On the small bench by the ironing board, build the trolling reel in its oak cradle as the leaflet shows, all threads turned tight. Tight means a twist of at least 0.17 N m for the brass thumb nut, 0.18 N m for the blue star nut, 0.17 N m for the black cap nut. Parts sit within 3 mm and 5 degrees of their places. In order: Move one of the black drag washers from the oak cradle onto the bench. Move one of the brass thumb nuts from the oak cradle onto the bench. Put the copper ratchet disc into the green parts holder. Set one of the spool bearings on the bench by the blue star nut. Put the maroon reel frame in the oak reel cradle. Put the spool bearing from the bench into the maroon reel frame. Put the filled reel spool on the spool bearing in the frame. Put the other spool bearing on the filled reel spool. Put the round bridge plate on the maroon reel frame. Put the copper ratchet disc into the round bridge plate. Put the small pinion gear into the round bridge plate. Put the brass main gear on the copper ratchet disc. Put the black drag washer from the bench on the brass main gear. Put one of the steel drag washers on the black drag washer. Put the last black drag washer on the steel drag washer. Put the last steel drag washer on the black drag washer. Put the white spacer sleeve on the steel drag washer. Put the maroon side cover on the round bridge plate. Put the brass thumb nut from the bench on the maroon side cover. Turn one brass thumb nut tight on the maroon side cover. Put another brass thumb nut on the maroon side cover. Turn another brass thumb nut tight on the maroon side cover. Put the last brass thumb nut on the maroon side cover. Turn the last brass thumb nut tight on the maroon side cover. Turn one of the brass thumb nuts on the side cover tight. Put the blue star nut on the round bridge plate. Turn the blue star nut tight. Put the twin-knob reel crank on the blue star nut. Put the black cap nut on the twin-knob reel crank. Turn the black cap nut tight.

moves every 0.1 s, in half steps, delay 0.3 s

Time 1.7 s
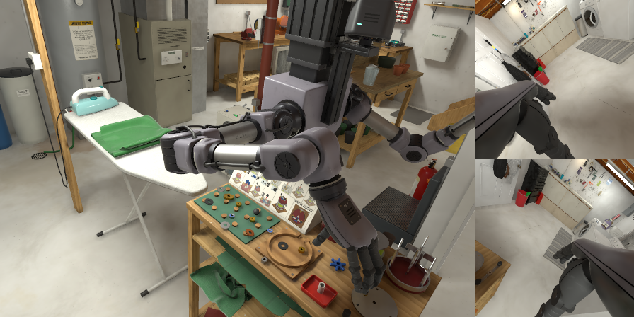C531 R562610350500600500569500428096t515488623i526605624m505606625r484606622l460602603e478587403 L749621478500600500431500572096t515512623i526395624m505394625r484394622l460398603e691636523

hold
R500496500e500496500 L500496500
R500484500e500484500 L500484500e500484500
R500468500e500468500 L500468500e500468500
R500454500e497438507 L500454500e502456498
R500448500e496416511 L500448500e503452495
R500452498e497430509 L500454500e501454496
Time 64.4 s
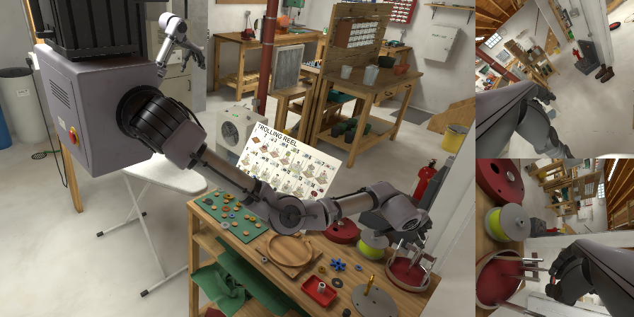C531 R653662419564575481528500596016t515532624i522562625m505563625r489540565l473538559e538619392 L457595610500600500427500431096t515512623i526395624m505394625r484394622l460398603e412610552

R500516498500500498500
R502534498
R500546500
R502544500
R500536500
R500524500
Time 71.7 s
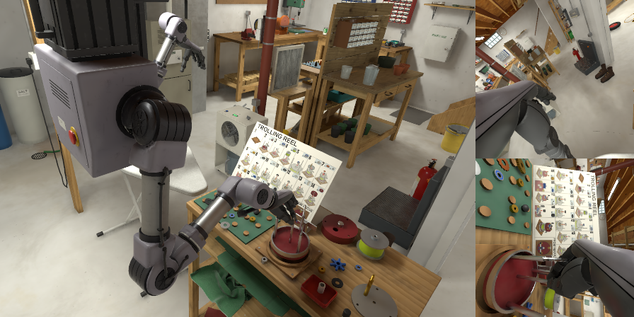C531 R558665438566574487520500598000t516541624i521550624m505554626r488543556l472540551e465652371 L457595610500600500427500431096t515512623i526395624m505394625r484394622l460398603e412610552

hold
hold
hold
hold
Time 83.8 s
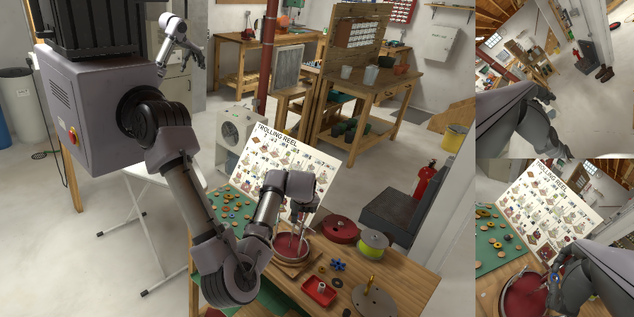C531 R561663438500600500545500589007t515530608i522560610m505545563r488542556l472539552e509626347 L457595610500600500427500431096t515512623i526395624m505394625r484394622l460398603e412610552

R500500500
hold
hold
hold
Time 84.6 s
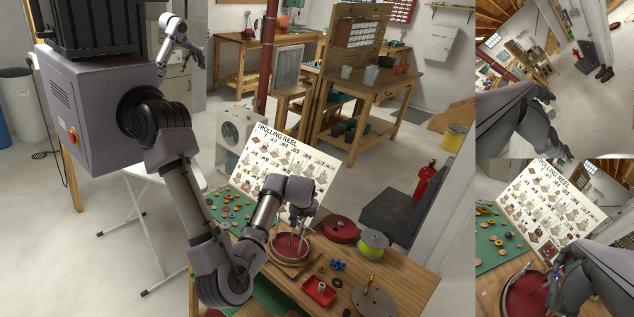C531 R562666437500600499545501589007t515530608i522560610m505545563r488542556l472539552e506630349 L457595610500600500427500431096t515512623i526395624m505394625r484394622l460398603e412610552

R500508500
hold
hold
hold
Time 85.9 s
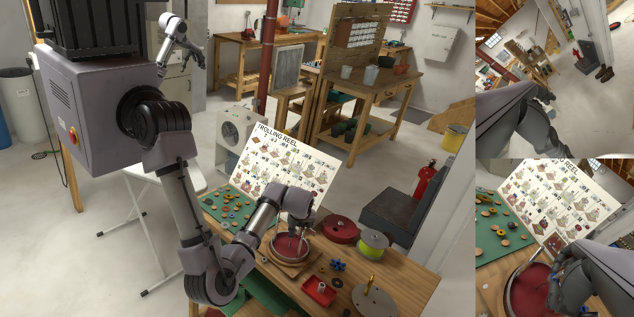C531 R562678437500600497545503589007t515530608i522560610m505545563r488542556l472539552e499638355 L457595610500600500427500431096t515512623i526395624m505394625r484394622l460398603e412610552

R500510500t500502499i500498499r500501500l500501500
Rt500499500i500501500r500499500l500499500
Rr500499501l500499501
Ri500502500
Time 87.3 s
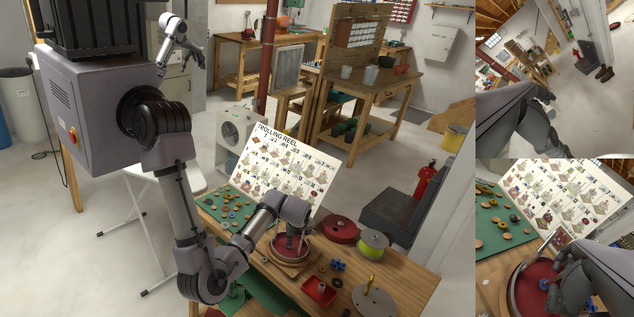C531 R562685437500600497545503589012t515527608i523565610m505545564r488542557l472539552e495642359 L457595610500600500427500431096t515512623i526395624m505394625r484394622l460398603e412610552

R500410500t500499500i500501500
R506398499500502500500t500498500i500503500m500499504r500499504l500499503
R516402501500506500500m500499507r500499505l500499505
R554438505500518500500m500499507r500499506
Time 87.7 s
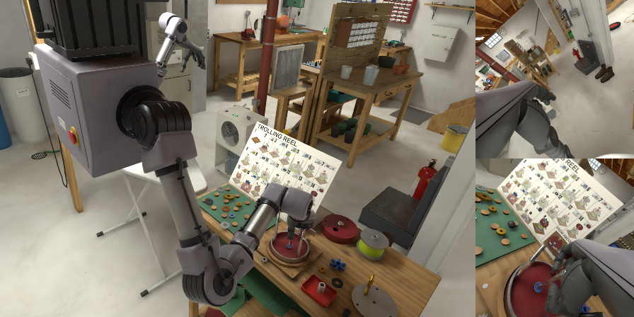C531 R562676437500600497545503589012t515527608i523565610m505545564r488542557l472539552e500638355 L457595610500600500427500431096t515512623i526395624m505394625r484394622l460398603e412610552

R588486507500530500500m500500506r500499505l500499504
R605514510502536500500r500499504l500500503
R611522509502538500500r500500503l500500502
R611526509500538500500m500500501
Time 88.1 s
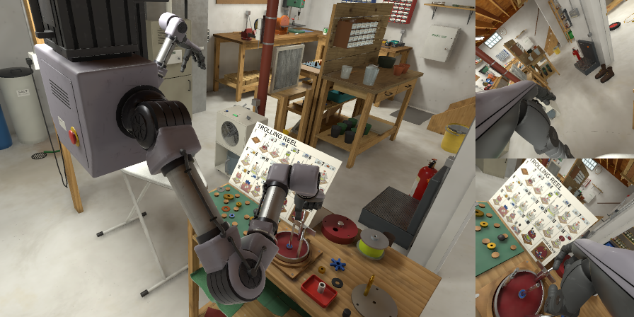C531 R567657437500600497550503586015t515526608i523568610m505543570r489541561l473538556e512627351 L457595610500600500427500431096t515512623i526395624m505394625r484394622l460398603e412609552

R609528510500538498500l500500501
R612528511499538496500
R610528512499538496500
R610526512500538498500
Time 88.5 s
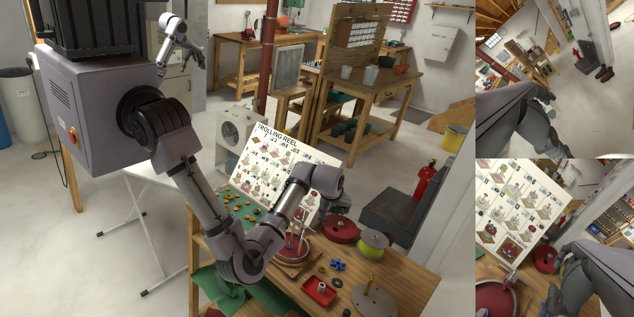C531 R589661439498600498571502570015t515525608i523568610m505544574r489540566l473538559e516636370 L457595610500600500427500431096t515512623i526395624m505394625r484394622l460398603e412610552

R611526509502538498500
R611526509501538496500
R603528511499536496500
R575532512497526496500
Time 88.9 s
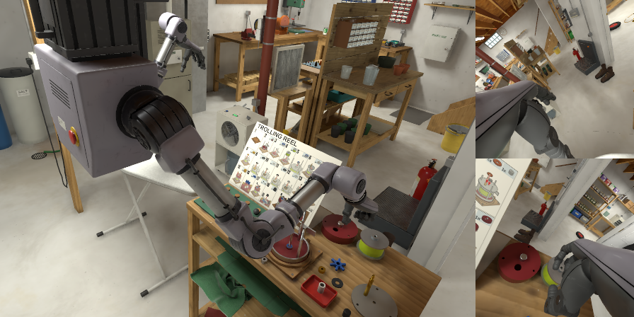C531 R612666441498600499587502548015t515525608i523568610m505543574r489540566l473538560e523636391 L457595610500600500427500431096t515512623i526395624m505394625r484394622l460398603e412610552

R542532507497516496500
R515526504
hold
hold
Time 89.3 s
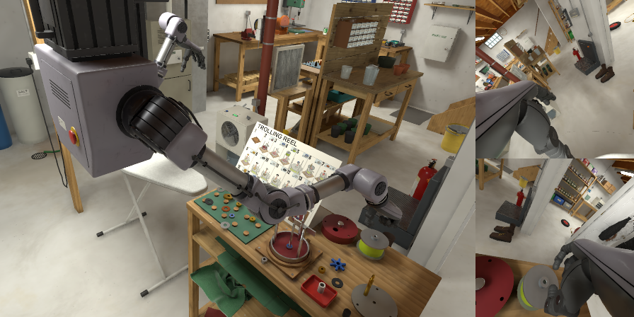C531 R633671443499600501597501526015t515525608i523568610m505543574r489540566l473538560e533625410 L457595610500600500427500431096t515512623i526395624m505394625r484394622l460398603e412610552

hold
hold
hold
hold
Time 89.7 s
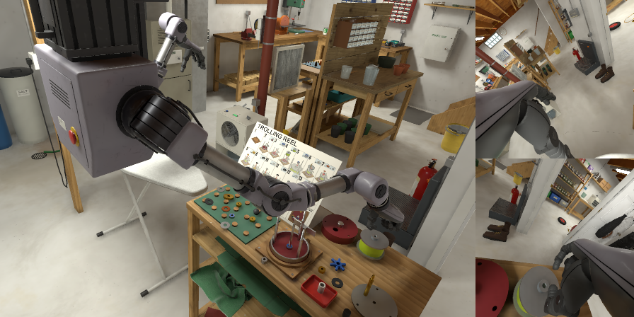C531 R635674443500600500597500523015t515525608i523568610m505543574r489540566l473538560e534623413 L457595610500600500427500431096t515512623i526395624m505394625r484394622l460398603e412610552

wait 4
R500518500
R500534500500500502500
R500546498
R504542497
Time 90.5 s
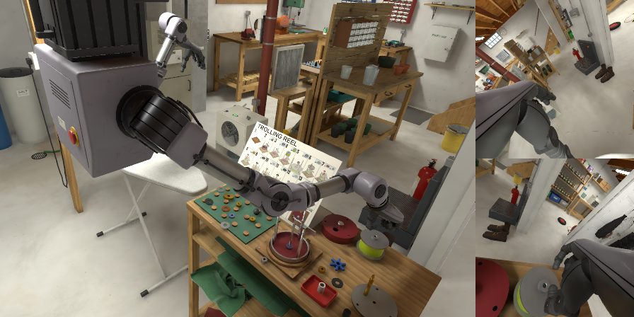C531 R635674443501600500597499523015t515525608i523568610m505543574r489540566l473538560e534623413 L457595610500600500427500431096t515512623i526395624m505394625r484394622l460398603e412610552

R502536498
R500524500
R500512500
hold
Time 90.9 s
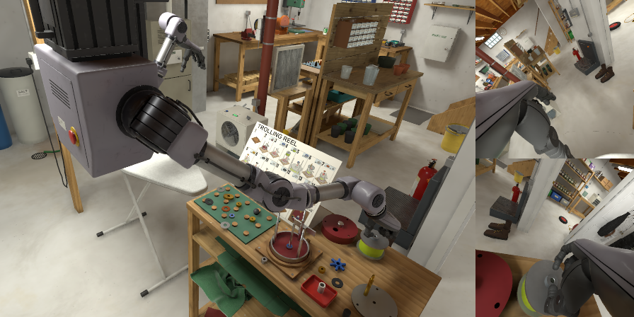C531 R635683443499600500597501523015t515525608i523568610m505543574r489540566l473538560e535621416 L457595610500600500427500431096t515512623i526395624m505394625r484394622l460398603e412610552

hold
Rt500501501i500498500
Rt500505501i499495500
hold
Rt500502500i499495500
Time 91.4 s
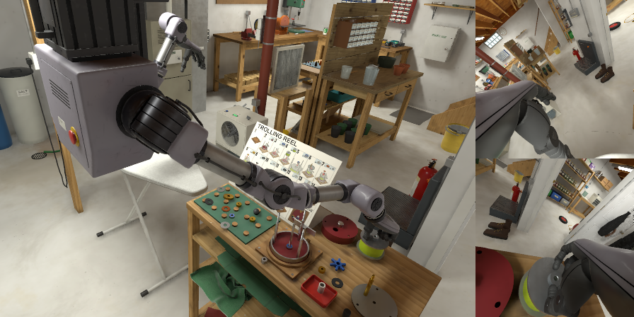C531 R635685443500600500597500523015t515525608i523568610m505543574r489540566l473538560e535620417 L457595610500600500427500431096t515512623i526395624m505394625r484394622l460398603e412610552

Rt500497500i499495500
Rt501500498i500497498
Rt501510496i499492495m500500498r500500498l500500498
Rt502518492i499487491m500500497r500500497
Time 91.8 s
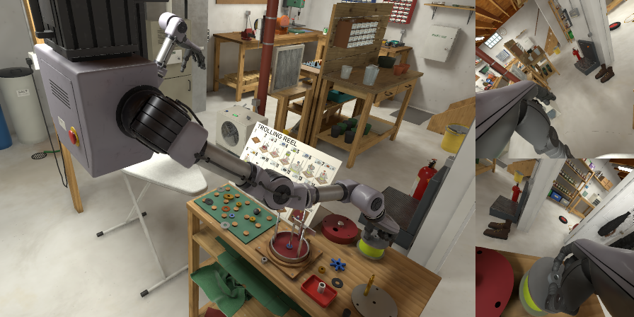C531 R635685443500600500597500523010t515528609i522563610m505543574r489540566l473538560e535620417 L457595610500600500427500431096t515512623i526395624m505394625r484394622l460398603e412610552

Rt502518492i499485491m500500497l500500497
Rt503519492i499483491m500500497r500500497
Rm500500497r500500497l500500498
Rm500500497l500500498
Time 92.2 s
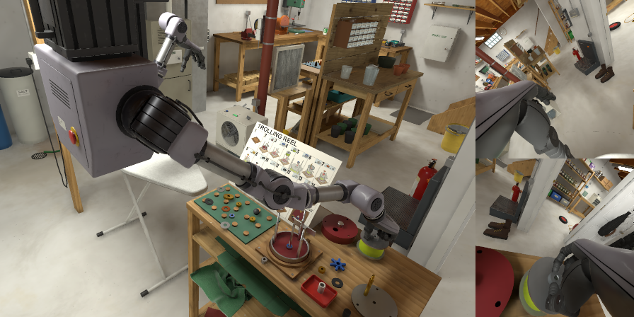C531 R635685443500600500597500523008t515529608i522561609m505543572r489540564l473538558e535620417 L457595610500600500427500431096t515512623i526395624m505394625r484394622l460398603e412610552

Ri498483489m500500497r500500497l500500498
R500498500
R500482500m500500497r500501497l500501498
R500462500
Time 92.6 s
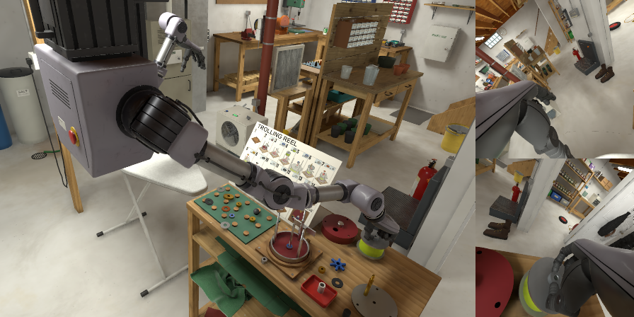C531 R635685443500600500597500523008t515530608i522561610m505544568r489540561l473538555e535620417 L457595610500600500427500431096t515512623i526395624m505394625r484394622l460398603e412610552

R494440503500494500500i499482489m500500497r500501498l500501498
R483428507500486500500
R467432510500476500500
R458440515502468500500m500501499r500501499l500501498
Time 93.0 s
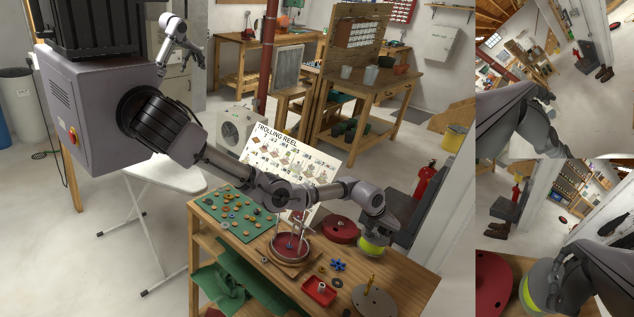C531 R635680443500600500597500523008t515530608i522561610m505544565r488541558l473539553e534622416 L457595610500600500427500431096t515512623i526395624m505394625r484394622l460398603e412610552

R452446516502464502500
R452446518500464502500
R450444519500464502500
R450446517500464502500
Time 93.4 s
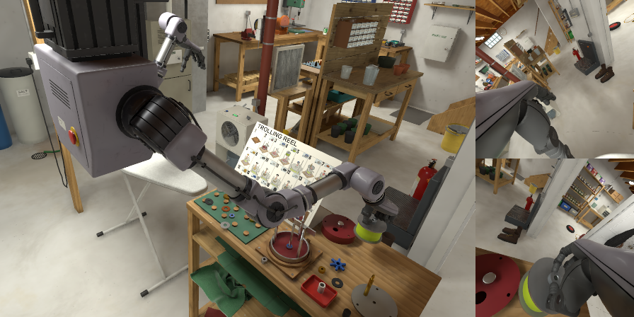C531 R628668446500600500591500540008t514530608i522561610m505544563r488542556l472540551e531628407 L457595610500600500427500431096t515512623i526395624m505394625r484394622l460398603e412609552

R452448516500464502500
R452444516500464502500
R452446518502466502500
R452446516502464502500
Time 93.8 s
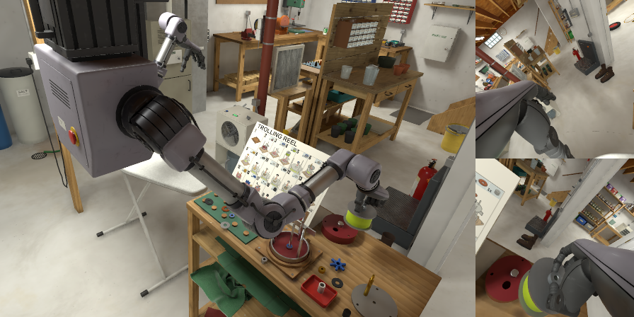C531 R617657449500600500578500562008t514530608i522561610m505545563r488542556l472540551e529630400 L457595610500600500427500431096t515512623i526395624m505394625r484394622l460398603e412609552

R452448516500464502500
R454448516500466500500
R464458514500474502500
R475468510500480502500
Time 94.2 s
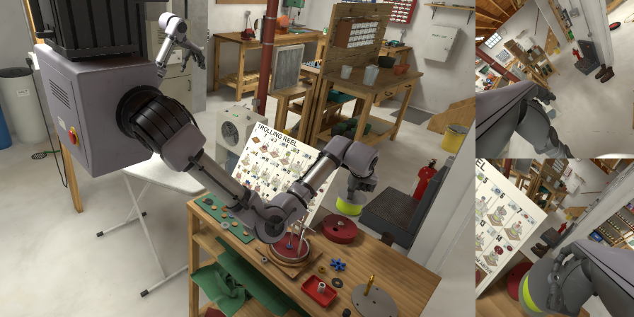C531 R607646452500600500560500580008t514530608i522561610m505545563r488542556l472540551e530630395 L457595610500600500427500431096t515512623i526395624m505394625r484394622l460398603e412609552

R489482506
hold
hold
hold
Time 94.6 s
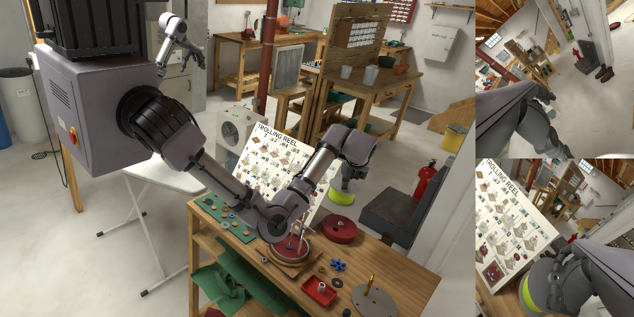C531 R600639455500600500545500589008t514530608i522561610m505545563r488542556l472540551e531628393 L457595610500600500427500431096t515512623i526395624m505394625r484394622l460398603e412610552

hold
B499501500
B492503500
B479507500
B465512500
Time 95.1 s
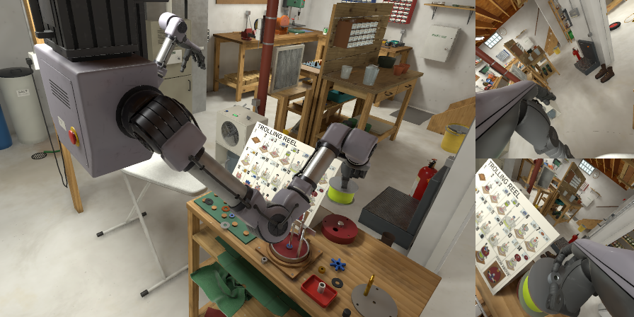C531 R600638455499600500545500589008t514530608i522561610m505545563r488542556l472540551e531628393 L457595610500600500427500431096t515512623i526395624m505394625r484394622l460398603e412610552

B453517500
Ri499482487 B446520500
B443520499
B447518499
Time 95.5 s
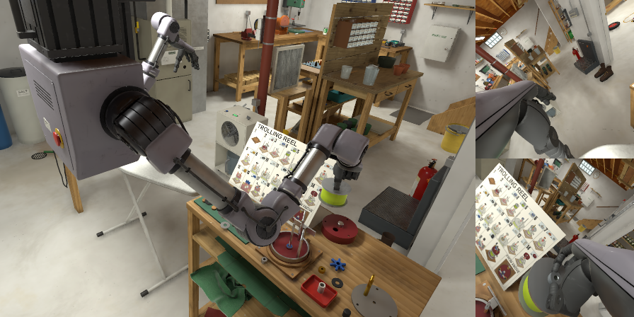C531 R590638451499600500545501589008t514530608i522561610m505545563r488542556l472540551e524628390 L447595606500600500427500431096t515512623i526395624m505394625r484394622l460398603e405609549

B455515500
B467511500
B482506500
hold
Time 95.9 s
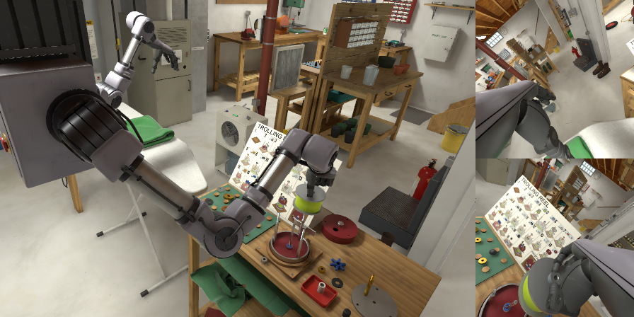C531 R568639440499600500545501589008t514530608i522561610m505545563r488542556l472540551e502628380 L425595596500600500427500431096t515512623i526395624m505394625r484394622l460398603e383609539

hold
hold
hold
hold
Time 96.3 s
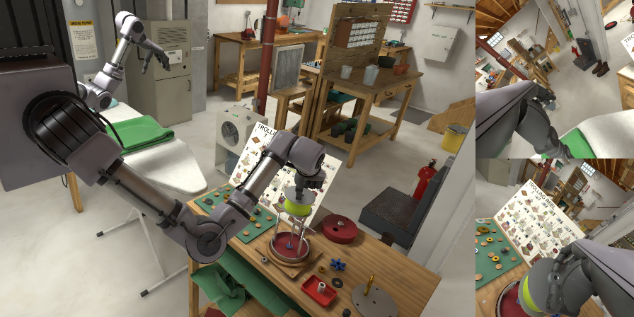C531 R561639438499600500545500589008t514530608i522561610m505545563r488542556l472540551e493628376 L419595593500600500427500431096t515512623i526395624m505394625r484394622l460398603e373610535

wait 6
R500510500
R500522500
R500530500
R500528502
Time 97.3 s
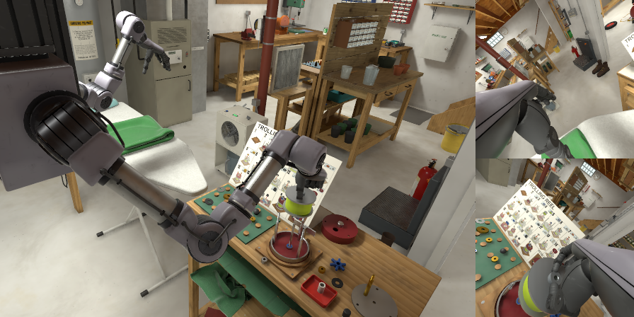C531 R562639438499600500545500589008t514530608i522561610m505545563r488542556l472540551e493628376 L419595593500600500427500431096t515512623i526395624m505394625r484394622l460398603e374610535

R500530502
R500532500
R500524500
R500516500
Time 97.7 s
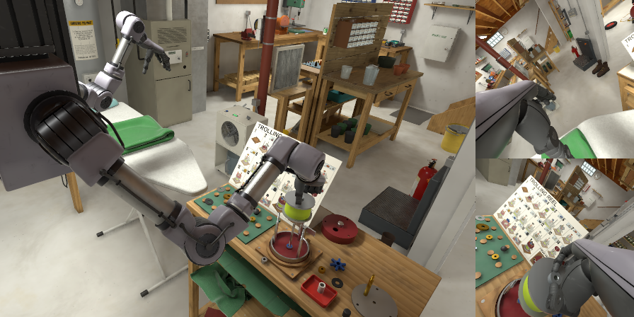C531 R562644438499600500545500589008t514530608i522561610m505545563r488542556l472540551e491630376 L419595593500600500427500431096t515512623i526395624m505394625r484394622l460398603e374610535

R500506500
R502502500
hold
Rt505518492
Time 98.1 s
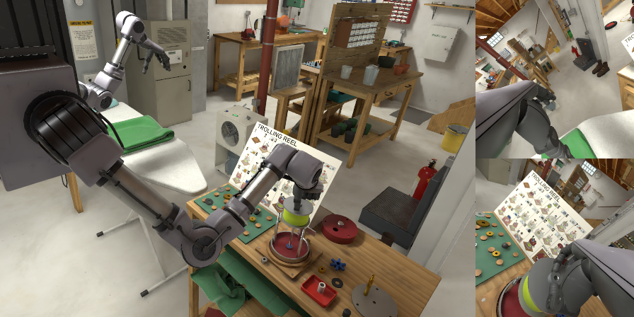C531 R562650438499600500545500589008t514530608i522561610m505545563r488542556l472540551e490631376 L419595593500600500427500431096t515512623i526395624m505394625r484394622l460398603e374610535

hold
hold
hold
hold
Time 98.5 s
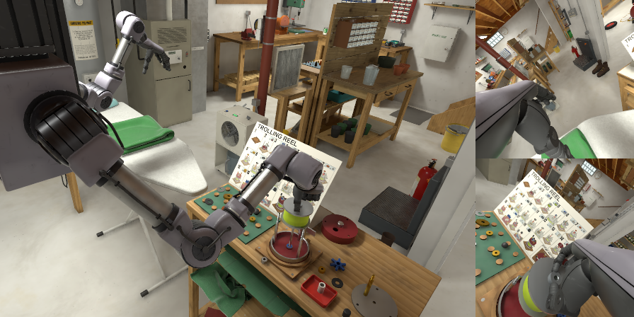C531 R562650438499600500545500589008t515530608i522561610m505545563r488542556l472540551e489632376 L419595593500600500427500431096t515512623i526395624m505394625r484394622l460398603e374610535

hold
R502496500
hold
hold
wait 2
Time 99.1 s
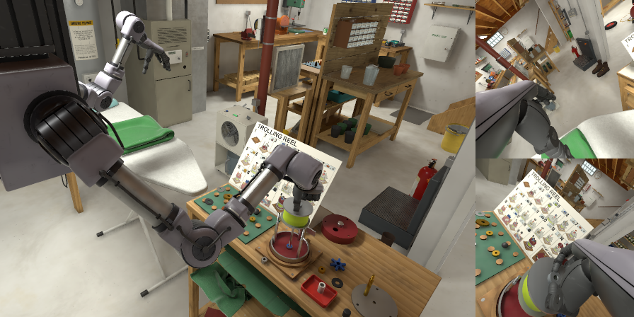C531 R562650438499600500545500589008t516529609i522561610m505545563r488542556l472540551e489632376 L419595593500600500427500431096t515512623i526395624m505394625r484394622l460398603e374610535

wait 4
R502506498
R502514498
R502518498
R500514500
R500508500
Rt502518492i499482487
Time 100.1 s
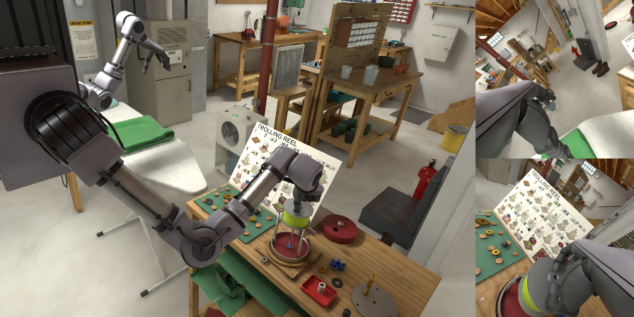C531 R562652437499600500545501589008t516529609i522561610m505545563r488542556l472540551e489632375 L419595593500600500427500431096t515512623i526395624m505394625r484394622l460398603e374610535

hold
hold
R500514500
R500532500
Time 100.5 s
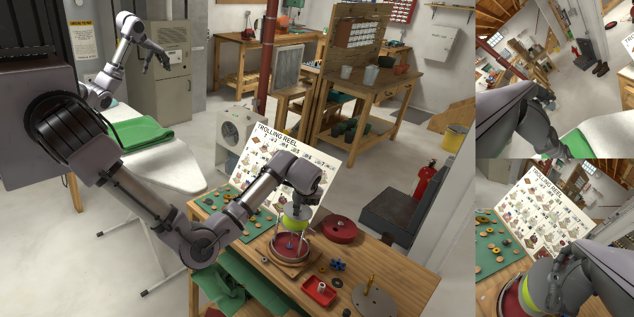C531 R562654437499600500545500589008t516529609i522561610m505545563r488542556l472540551e488632375 L419595593500600500427500431096t515512623i526395624m505394625r484394622l460398603e374610535

R500548500
R500552500
R500554500
R500552500
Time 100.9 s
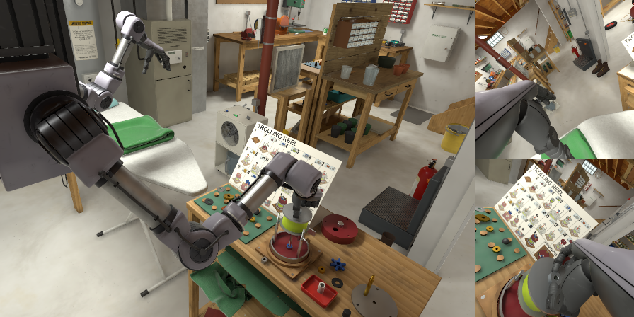C531 R562657437499600500545501589008t515530609i522561610m505545563r488542556l472540551e487633375 L419595593500600500427500431096t515512623i526395624m505394625r484394622l460398603e374610535

R498554500
R498548500
R500534500
R500522500
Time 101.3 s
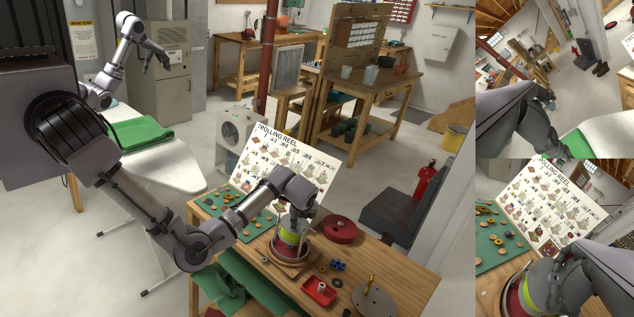C531 R562669437499600500545501589008t515529609i522560610m505545563r488542556l472540551e484636376 L419595593500600500427500431096t515512623i526395624m505394625r484394622l460398603e374610535

R500510500
hold
hold
R500500500t503514494i499486491
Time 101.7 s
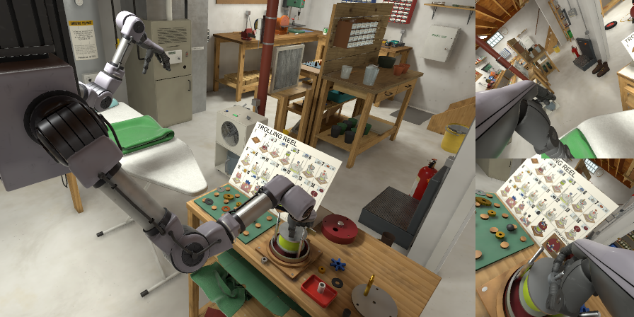C531 R562677437499600500545500589008t514529609i522560610m505545563r488542556l472540551e482638377 L419595593500600500427500431096t515512623i526395624m505394625r484394622l460398603e374610535

Rt501505498i500495497
Rt500499500i500501500
hold
Rt500499500i500501500
Rt500499500i500501500
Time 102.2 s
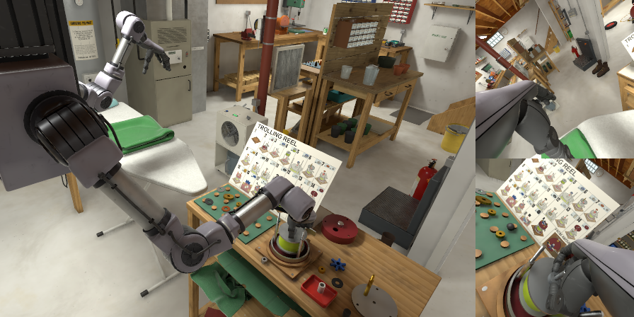C531 R562677437499600500545500589009t514529609i522561610m505545563r488542556l472540551e482638377 L419595593500600500427500431096t515512623i526395624m505394625r484394622l460398603e374610535

Rt500497500i500503500
Rt500496501i500504500
Rt500497500i500503500
Rt500499500
Rt500501499
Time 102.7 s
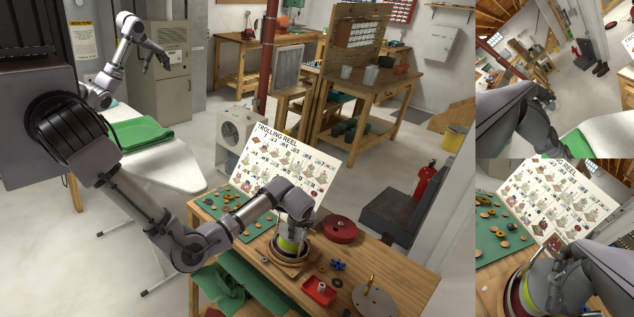C531 R562677437499600500545500589013t514526609i522564610m505545563r488542556l472540551e482638377 L419595593500600500427500431096t515512623i526395624m505394625r484394622l460398603e374610535

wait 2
R500476500t500501500
R500450500
R502420500
R500406500t501501500i500501500m500499505r500498504l500499504
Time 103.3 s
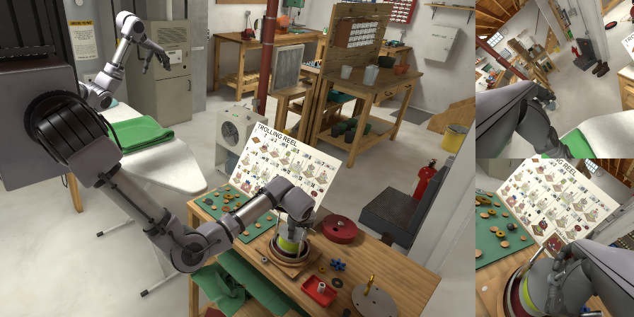C531 R562677437499600500545500589015t514525608i523566610m505545563r488542556l472540551e482638377 L419595593500600500427500431096t515512623i526395624m505394625r484394622l460398603e374610535

R500396500m500498507r500499505l501498505
R498400502t501502500i500499500m500499511r500498510l501498508
R491420508500492500500i500499500m500500506r500499506l500499505
R481444518500484500500m500501504r500499505l500500504
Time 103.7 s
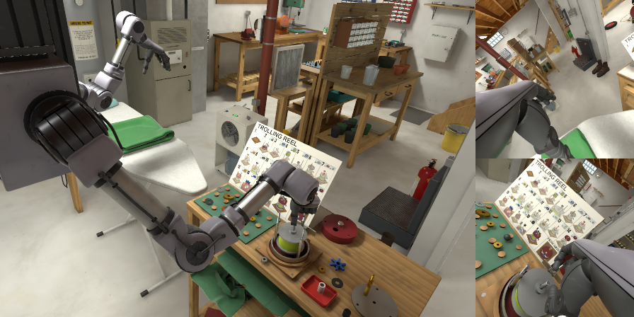C531 R562660437500600500545500589014t515526609i523566610m505544565r488541558l472539552e486635375 L419595593500600500427500431096t515512623i526395624m505394625r484394622l460398603e374610535

R465488530500474502500
R452526541500466502500
R445546544500462500500
R447548544500462500500
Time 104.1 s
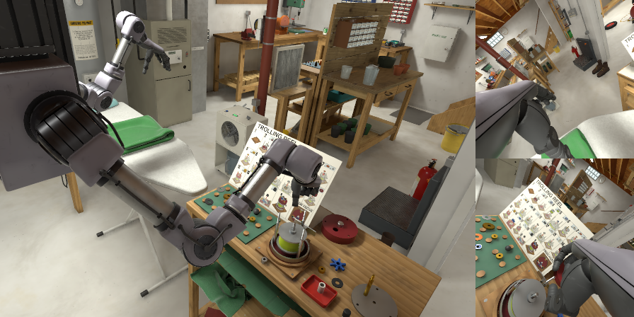C531 R559645440500600500539500592012t515527609i523566610m505543573r489540566l473538559e490631376 L419595593500600500427500431096t515512623i526395624m505394625r484394622l460398603e374610535

R447548546500462502500
R447548546500462502500
R447548544500460500500
R445548544500460500500
